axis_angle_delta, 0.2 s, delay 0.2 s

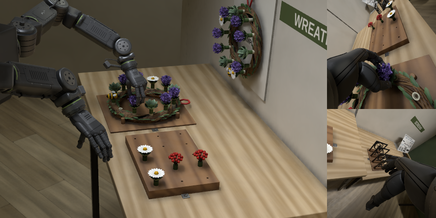R 497 -36 207, 0 0 -100, 100 -7 0, 81, tips 13 -10 103, 18 89 104, 3 90 105, -11 90 102, -24 88 86. L 302 554 72, 1 0 -100, -91 42 0, 41, tips 12 -13 104, 21 -66 105, 6 -66 104, -8 -36 47, -18 -35 43. Base. Camera 1197 -1110 957, -38 82 -44, 90 43 3

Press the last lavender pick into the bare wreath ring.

right position: 0.2 0.4 0.0; rotation: -0.91 0.40 -0.02 0.2
left position: -0.1 0.2 0.4; rotation: -0.48 0.71 -0.52 0.6; gripper: 4.2; thumb: 0.0 0.1 0.0; index: 0.0 -0.1 0.0; middle: 0.0 -0.1 0.0; ring: 0.0 0.0 0.0; little: 0.0 0.0 0.0
base: 0.0 0.0 0.0
